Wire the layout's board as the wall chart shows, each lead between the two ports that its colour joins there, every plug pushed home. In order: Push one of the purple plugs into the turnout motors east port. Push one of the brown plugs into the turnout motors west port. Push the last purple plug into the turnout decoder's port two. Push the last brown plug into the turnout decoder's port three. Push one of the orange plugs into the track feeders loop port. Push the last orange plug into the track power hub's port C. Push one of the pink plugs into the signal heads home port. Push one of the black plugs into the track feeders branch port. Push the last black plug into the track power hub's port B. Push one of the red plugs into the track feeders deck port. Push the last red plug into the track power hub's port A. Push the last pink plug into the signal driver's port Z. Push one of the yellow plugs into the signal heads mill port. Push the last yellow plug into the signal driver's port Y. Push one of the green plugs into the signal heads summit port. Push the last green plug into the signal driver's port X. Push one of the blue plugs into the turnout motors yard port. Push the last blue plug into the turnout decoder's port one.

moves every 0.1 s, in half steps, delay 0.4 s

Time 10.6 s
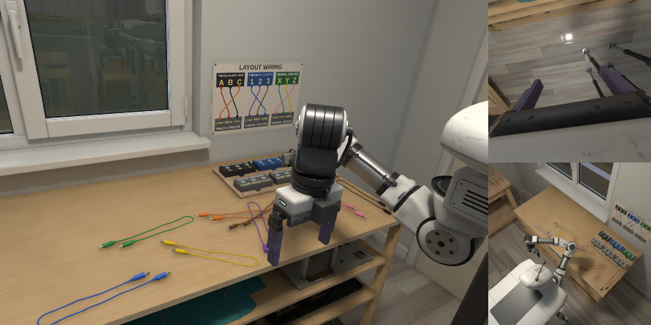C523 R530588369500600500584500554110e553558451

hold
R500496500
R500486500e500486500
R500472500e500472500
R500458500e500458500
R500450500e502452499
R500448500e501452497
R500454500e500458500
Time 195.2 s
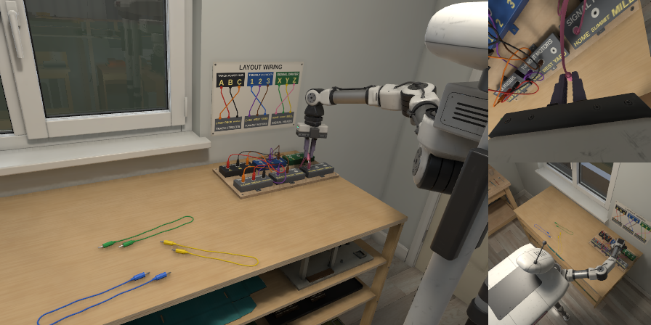C523 R572617552500600493600500504011e630541490

R514498591537522494500
R514502586536522492500
R512506583534522493500
R512514576533522491500
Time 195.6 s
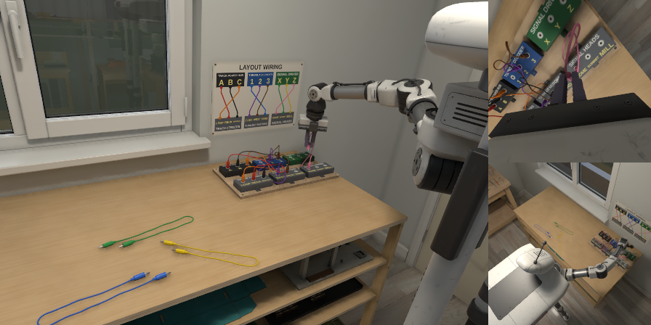C523 R575613572502598517599500488011e627539490

R511520570534524488500
R509526562533524487500
R508532556533522487500
R508538545531520486500
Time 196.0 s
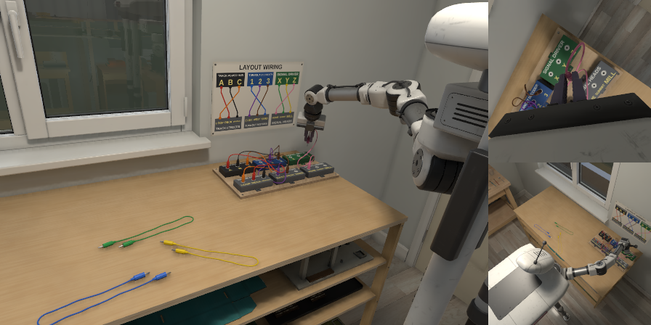C523 R578613590511591539596500473011e620541492

R506542532526520485500
R503540521519514489500e460554503
R501536513512508492500
R501528506
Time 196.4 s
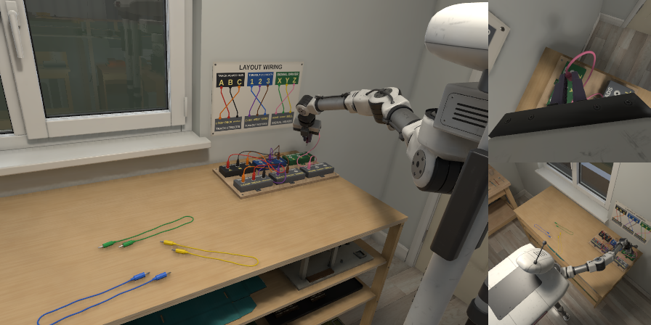C523 R580618602526579556591500458011e610548494

R498516501
R499508498
hold
hold
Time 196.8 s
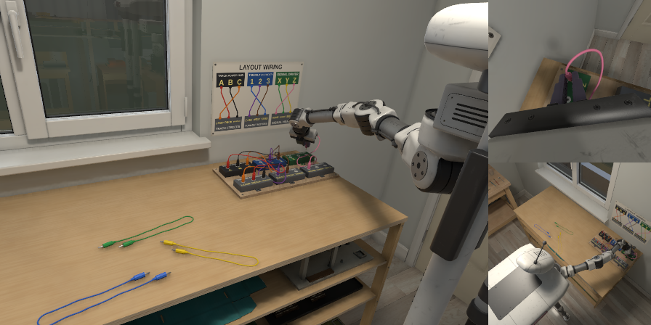C523 R581626606536570562587500450011e601558494

hold
hold
R505508497
R510516493502500499500
R508518494
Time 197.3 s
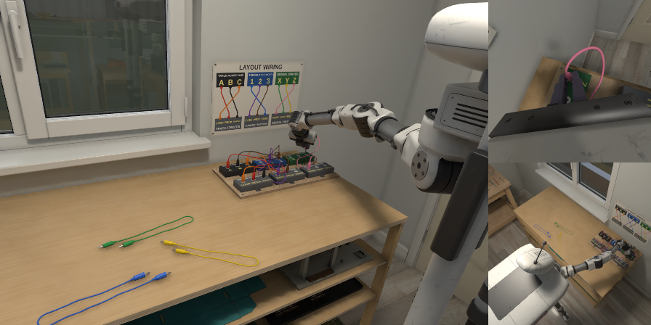C523 R580627606536569562587500450011e600559494

R504512498
R500510500
R500508500
hold
hold
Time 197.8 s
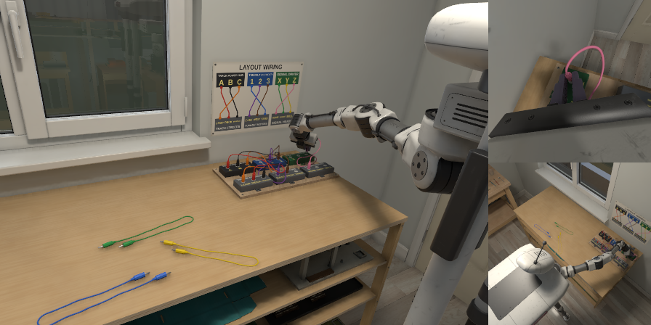C523 R582630605536569563587500450011e602560494

R502504499
hold
hold
R500508500
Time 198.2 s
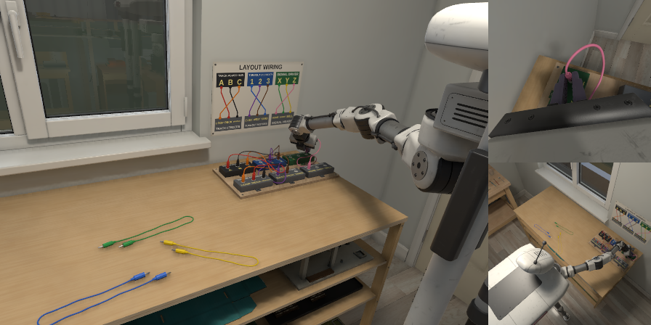C523 R582631605536568563587500450011e602561494

R501514502
R501520502
R501524502
R501524502
R501528502
R501528502
hold
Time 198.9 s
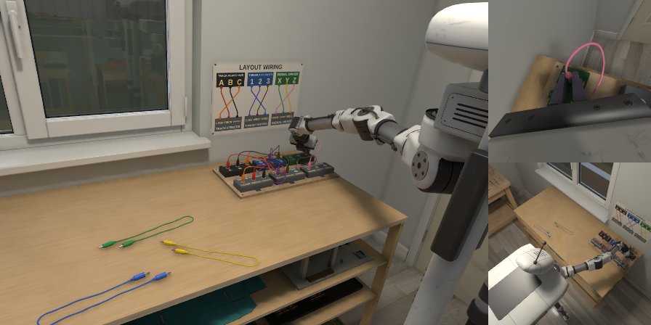C523 R582632605537568563587500450011e601562494

R499518498
R498510496
R498508496
R499506498
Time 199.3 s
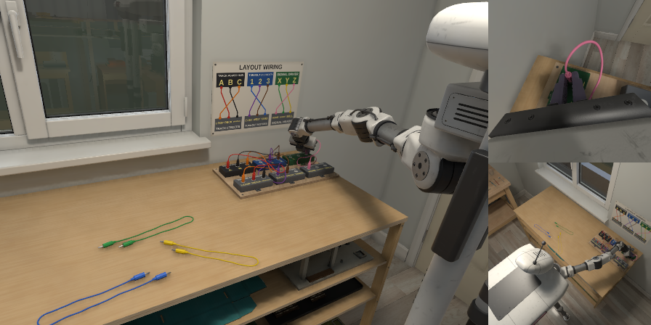C523 R582633606537567564586500450011e600563494

hold
hold
R500514500501500497500
R501524502505500496500
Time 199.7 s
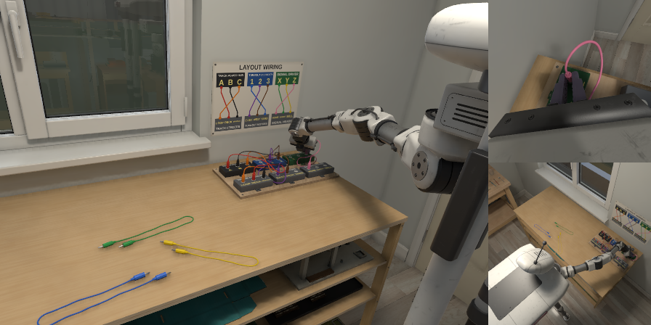C523 R582633606537568564587500450011e601563494

R502530504e496532495
R502532504500500500500e498534496
R502530504
R502532504
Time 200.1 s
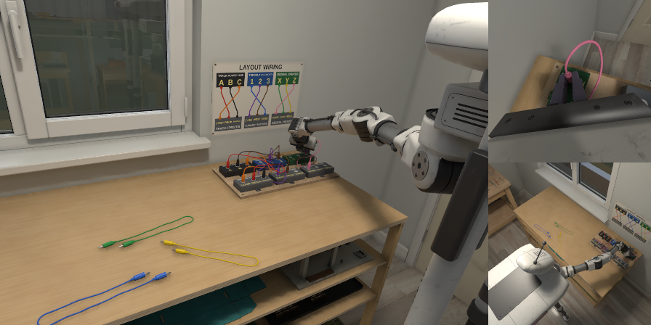C523 R582633606538566564587499450011e601563494

hold
R502530504
R501524502
R500516500
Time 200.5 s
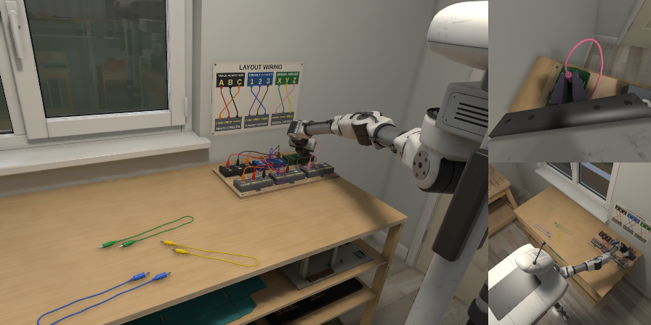C523 R582634606539564566586499450011e600566493

R500510500
R499504498
hold
hold
R499500498
